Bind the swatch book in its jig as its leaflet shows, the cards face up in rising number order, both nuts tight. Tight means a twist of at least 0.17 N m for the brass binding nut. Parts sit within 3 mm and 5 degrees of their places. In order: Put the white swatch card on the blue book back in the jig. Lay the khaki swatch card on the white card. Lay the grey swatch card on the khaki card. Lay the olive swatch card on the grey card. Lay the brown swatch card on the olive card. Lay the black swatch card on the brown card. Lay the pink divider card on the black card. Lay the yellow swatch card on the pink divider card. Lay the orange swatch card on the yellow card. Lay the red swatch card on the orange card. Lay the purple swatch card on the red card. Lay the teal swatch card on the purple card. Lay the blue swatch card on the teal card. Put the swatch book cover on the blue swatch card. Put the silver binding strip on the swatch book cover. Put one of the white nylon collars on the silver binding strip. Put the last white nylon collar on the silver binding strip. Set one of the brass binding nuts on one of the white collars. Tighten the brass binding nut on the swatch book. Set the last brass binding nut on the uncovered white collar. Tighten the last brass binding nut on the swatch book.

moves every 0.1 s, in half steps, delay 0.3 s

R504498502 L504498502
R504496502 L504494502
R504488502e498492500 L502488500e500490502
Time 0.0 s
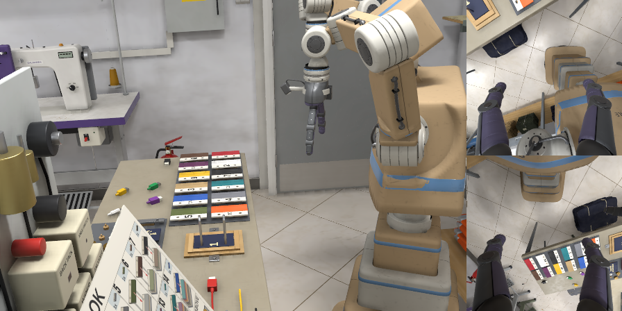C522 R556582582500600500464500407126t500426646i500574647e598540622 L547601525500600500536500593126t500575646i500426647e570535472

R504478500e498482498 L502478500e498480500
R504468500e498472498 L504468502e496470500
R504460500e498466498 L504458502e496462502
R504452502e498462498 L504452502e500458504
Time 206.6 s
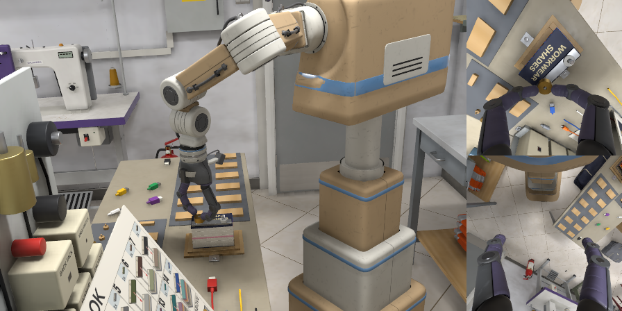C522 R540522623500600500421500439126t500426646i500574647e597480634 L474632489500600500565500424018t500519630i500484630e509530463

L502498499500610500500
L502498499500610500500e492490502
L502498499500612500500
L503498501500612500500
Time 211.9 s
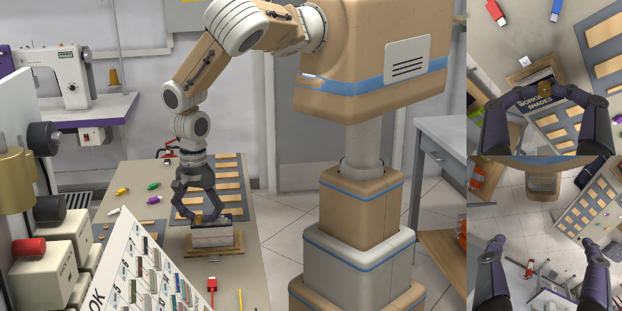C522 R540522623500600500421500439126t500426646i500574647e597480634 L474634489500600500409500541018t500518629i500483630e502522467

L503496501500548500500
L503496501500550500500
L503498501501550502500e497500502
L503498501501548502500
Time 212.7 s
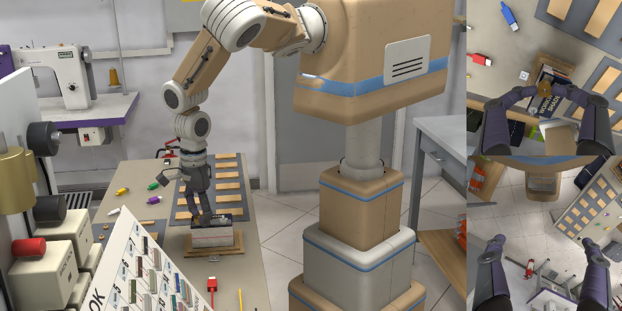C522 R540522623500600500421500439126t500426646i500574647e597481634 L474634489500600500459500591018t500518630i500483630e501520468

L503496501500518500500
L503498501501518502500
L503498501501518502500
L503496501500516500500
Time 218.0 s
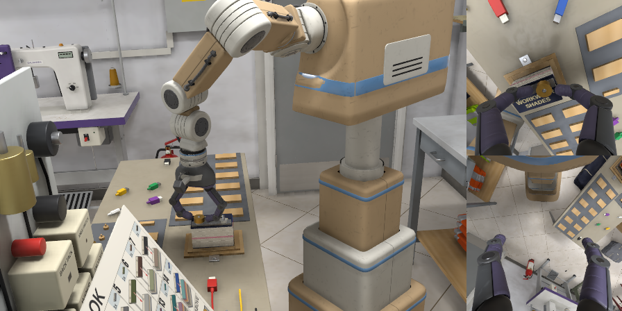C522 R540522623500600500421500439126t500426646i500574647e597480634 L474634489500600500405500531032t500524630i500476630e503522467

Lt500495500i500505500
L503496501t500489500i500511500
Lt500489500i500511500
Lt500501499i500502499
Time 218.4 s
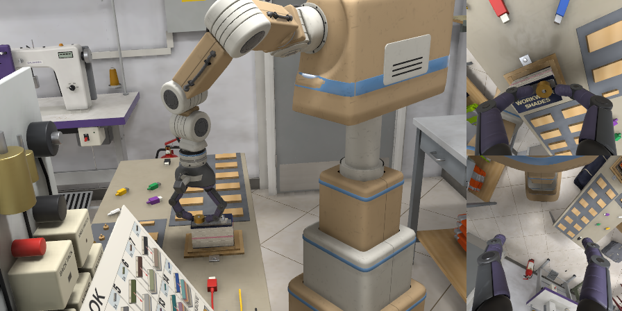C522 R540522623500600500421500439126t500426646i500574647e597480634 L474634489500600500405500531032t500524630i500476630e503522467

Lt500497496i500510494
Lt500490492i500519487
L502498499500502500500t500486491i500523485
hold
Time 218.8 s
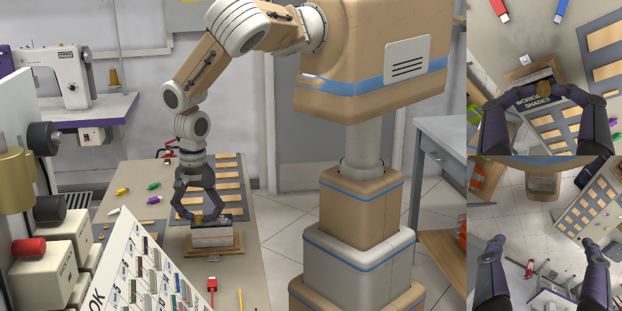C522 R540522623500600500421500439126t500426646i500574647e597480634 L474634489500600500405500531021t500519630i500481631e503522467

L502496499498502501500t500484491i500524485
L502496499498510501500
L502496499500518500500
L503496501500520500500
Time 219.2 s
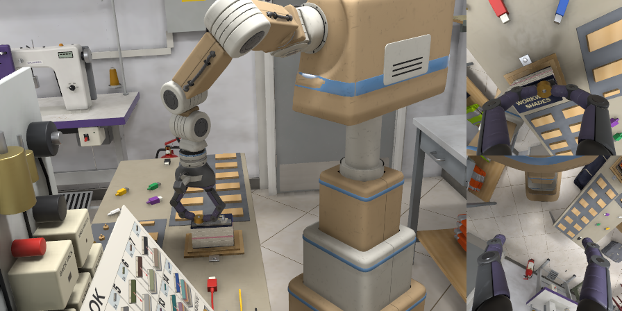C522 R540522623500600500421500439126t500426646i500574647e597480634 L474634489500600500405500532019t500518629i500483629e503522467

L503496501500518500500
L503496501500500500500
hold
hold
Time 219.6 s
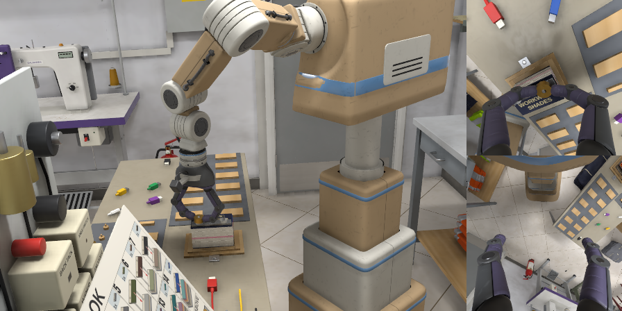C522 R540522623500600500421500439126t500426646i500574647e597480634 L474634489500600499409500542019t500518629i500482630e502522467

hold
hold
L503498501500506500500
L503498501500512500500
L503496501500510500500
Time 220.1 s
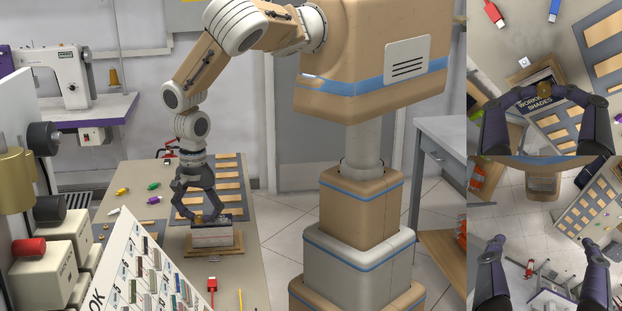C522 R540522623500600500421500439126t500426646i500574647e597480634 L474634489500600500409500541019t500518629i500482630e502522467

hold
hold
L504498500501508502500
L504498500501514502500
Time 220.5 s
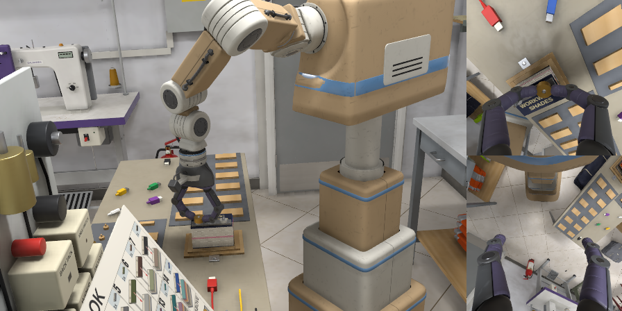C522 R540522623500600500421500439126t500426646i500574647e597480634 L474634489500600500411500545019t500518629i500482630e502521467

L503496501500510500500
hold
hold
L504498500500508500500
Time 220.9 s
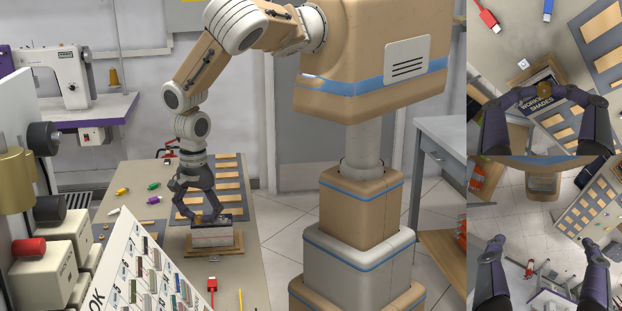C522 R540522623500600500421500439126t500426646i500574647e597480634 L474634489499600500413500550019t500518629i500482630e502521467

L504498500500514500500
hold
hold
L503496501498502501500
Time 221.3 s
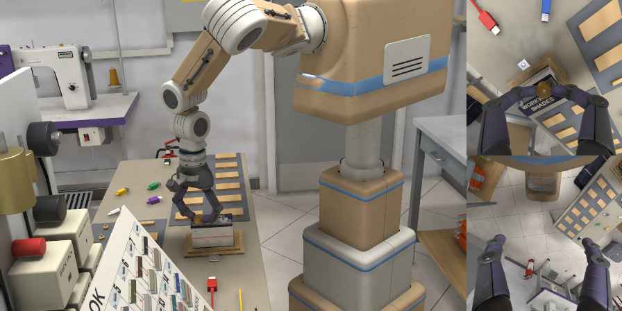C522 R540522623500600500421500439126t500426646i500574647e597480634 L474634489500600500415500552019t500518629i500482630e501521468

hold
hold
L504496500501508502500
L504496500501514502500
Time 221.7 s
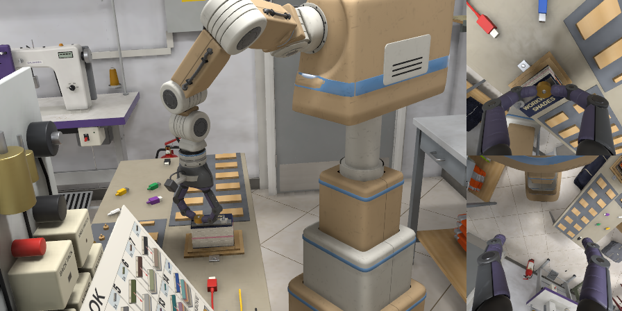C522 R540522623500600500421500439126t500426646i500574647e597480634 L474634489500600500417500556019t500517629i500482630e501521468

L503496501500510500500
L502496499
hold
hold
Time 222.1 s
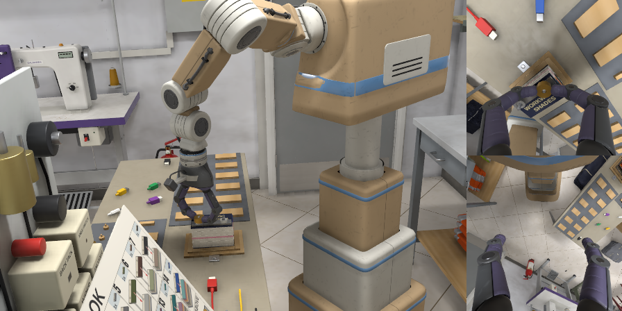C522 R540522623500600500421500439126t500426646i500574647e597480634 L474634489500600500420500560018t500517629i500482630e501521468

hold
Lt500488494i500520489
Lt500496498i500507497
Lt500501500i500499500
Lt500503500i500497500
Lt500505500i500495500
Lt500506501i500494500
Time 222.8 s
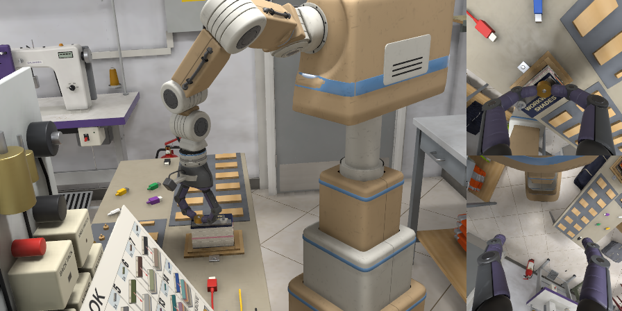C522 R540522623500600500421500439126t500426646i500574647e597480634 L474634489500600499421500561019t500518629i500482630e501521468

Lt500504500i500496500
Lt500502500
hold
L504498500500496500500
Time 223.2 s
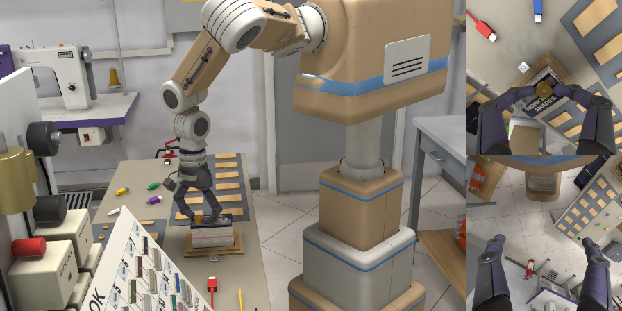C522 R540522623500600500421500439126t500426646i500574647e597480634 L474634489500600499421500561030t500524630i500477630e501520468

L505498501500492500500
L503496501501482502500
L503496501501470502500e505508497
L503496501500460500500
L503496498500456500500
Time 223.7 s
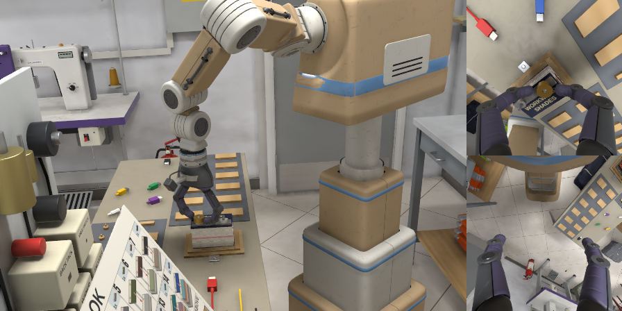C522 R540522623500600500421500439126t500426646i500574647e597480634 L474634489500600499419500559032t500525630i500476630e501521468

L502498499500470500500
hold
hold
L504496500
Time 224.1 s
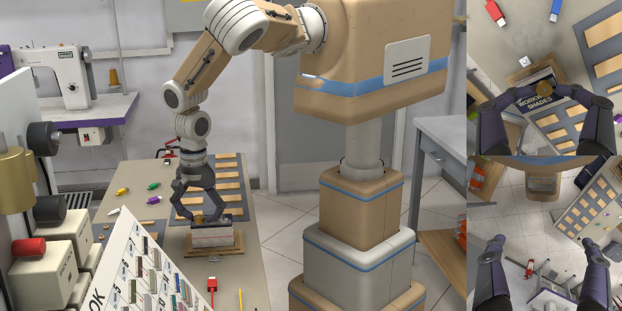C522 R540522623500600500421500439126t500426646i500574647e597481634 L474634489500600500406500535032t500525630i500476630e502521467

Lt500493500i500505500
Lt500487500i500511500
Li500511500
Lt500502499i500501499
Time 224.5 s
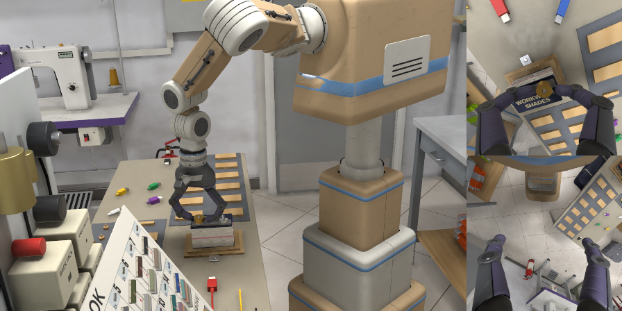C522 R540522623500600500421500439126t500426646i500574647e597481634 L474634489500600500405500531032t500525630i500476630e502522467

Lt500497495i500510493
Lt500490492i500519487
Lt500486491i500522485
L503494501502502499500i500520487
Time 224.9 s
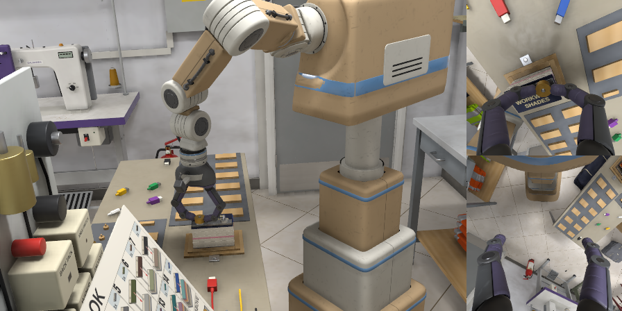C522 R540522623500600500421500439126t500426646i500574647e597481634 L474634489500600500405500531020t500517631i500481631e502521467

Lt500484491i500523486
L502496499500510500500
L502496499501520502500i500524486
L504496500500534500500e498502501
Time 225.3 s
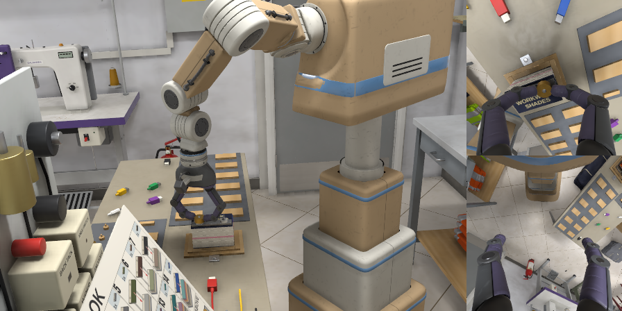C522 R540522623500600500421500439126t500426646i500574647e597481634 L474634489500600500405500531019t500518628i500482629e502522467

L504496500500542500500
L503496501500536500500
L502496499501526502500
L502496499500520500500
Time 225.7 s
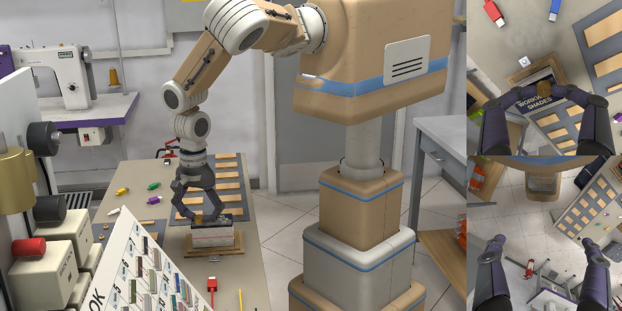C522 R540522623500600500421500439126t500426646i500574647e597481634 L474634489500600500410500544019t500517629i500482630e502521467

L503496498500516500500
L502498499500516500500
L502498499500518500500
L503496501500532500500
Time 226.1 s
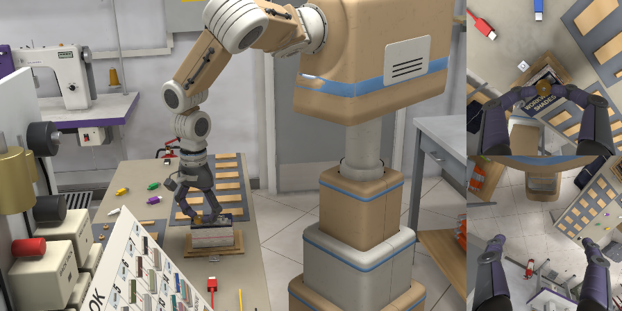C522 R540522623500600500421500439126t500426646i500574647e597481634 L474634489500600500422500562018t500517629i500482630e502521468

L502496499500542500500
L502498499500536500500e497502499
L500498500501524502500
L500498500501518502500i500525484
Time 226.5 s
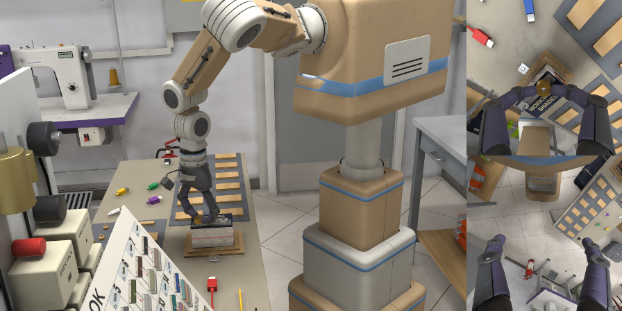C522 R540522623500600500421500439126t500426646i500574647e597481634 L474634489500600500432500574018t500517629i500482630e501520468

L500498500500518500500
L502498499500494500500
hold
hold
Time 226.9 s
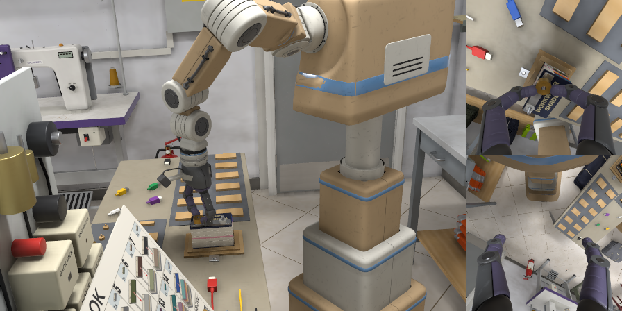C522 R540522623500600500421500439126t500426646i500574647e597480634 L475634489500600501449500586018t500517629i500482630e501520468

hold
L502498499500500500500
L502498499500502500500
L500498500500508500500
L501498502500512500500
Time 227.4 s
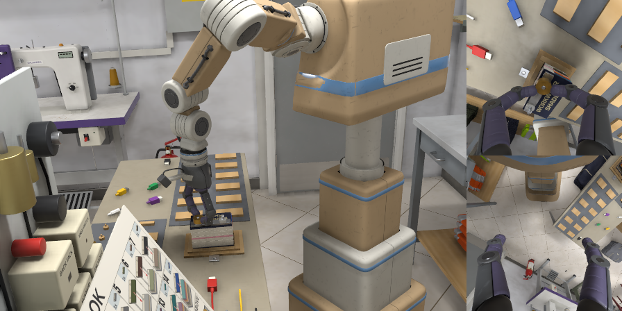C522 R540522623500600500421500439126t500426646i500574647e597480634 L475634489500600501447500585018t500517629i500482630e501520468

hold
hold
L502498499
hold
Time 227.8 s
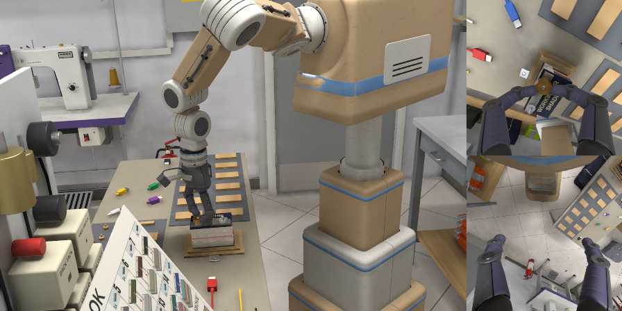C522 R540522623500600500421500439126t500426646i500574647e597480634 L475634489501600500451500587018t500517629i500482630e501519468

hold
L500498500500506500500
L500498500500512500500
L500498500501510502500
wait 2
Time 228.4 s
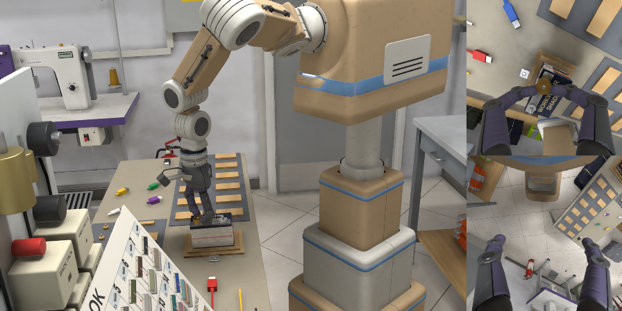C522 R540522623500600500421500439126t500426646i500574647e597480634 L475634489501600500453500588018t500517629i500482630e500519469

L500498500500508500500
L500498500500514500500
hold
hold
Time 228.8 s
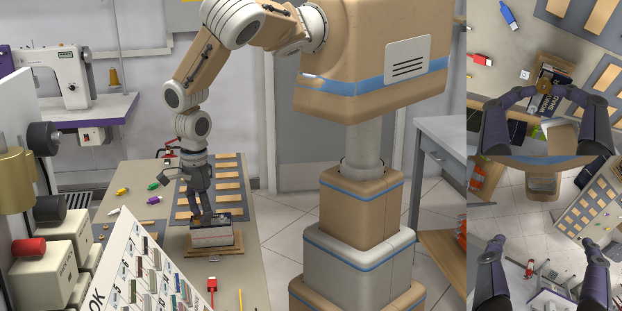C522 R540522623500600500421500439126t500426646i500574647e597480634 L475634489500600500457500590018t500517629i500482630e500519469

hold
L502498499500508500500
L500498500500514500500
hold
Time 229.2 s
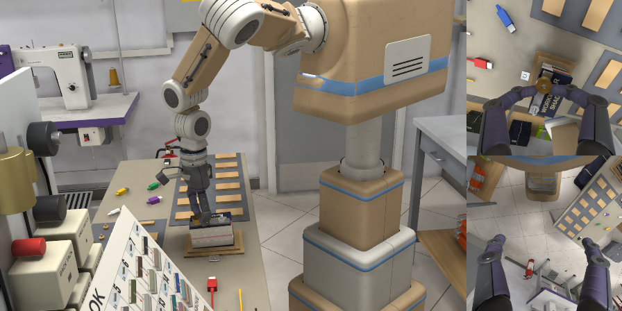C522 R540522623500600500421500439126t500426646i500574647e597481634 L475634489501600500463500593018t500517629i500483630e500519469

L500498500501504502500
hold
hold
L502498499
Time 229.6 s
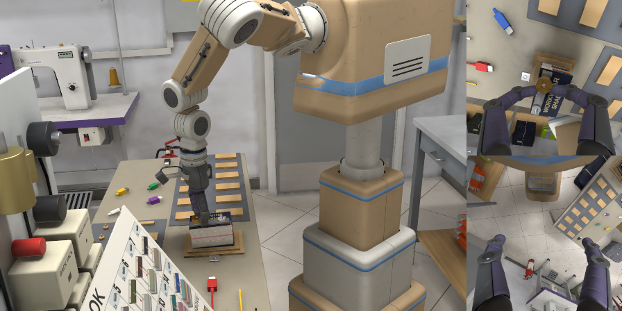C522 R540522623500600500421500439126t500426646i500574647e597481634 L475634489501600500468500595018t500517629i500483630e500519469

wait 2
L503498501
Lt500487492i500521486
Lt500494497i500510495
Lt500501500i500499500
Lt500503500i500497500
